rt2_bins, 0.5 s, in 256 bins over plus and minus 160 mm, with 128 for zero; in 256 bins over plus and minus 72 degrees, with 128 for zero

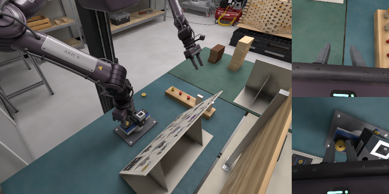R 305 -313 886, 0 0 -100, -24 97 0, 23. L 454 238 936, 63 -14 -77, -20 -98 0, 46. Base. Camera 620 -633 1455, -39 61 -68, 85 53 -2

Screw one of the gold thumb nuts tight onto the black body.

0 128 127 128 127 127 36 176 128 128 128 128 128 128 149 128 128 128
